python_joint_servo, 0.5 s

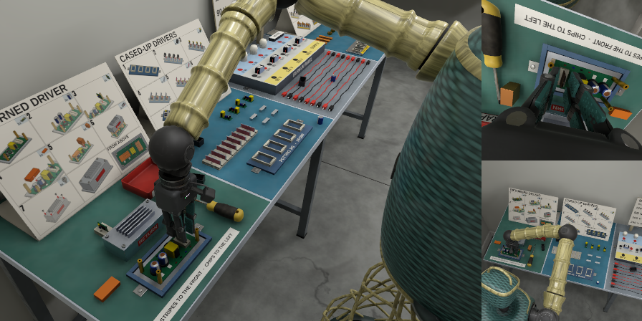R joints 105 4 64 104 -79 -62 95, 586 202 60, 0 0 -100, 3 100 0, 19. Torso joints 637. Base. Camera 197 647 726, 37 -69 -62, -87 -49 3
arm.servo_j([1.837, 0.075, 1.110, 1.809, -1.387, -1.091, 1.655])
arm.gripper.move(0.019)
torso.move(0.637)
base.move(0.000, 0.000, 0.000)

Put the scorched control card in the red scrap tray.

arm.servo_j([1.815, 0.070, 1.097, 1.804, -1.408, -1.075, 1.660])
torso.move(0.636)
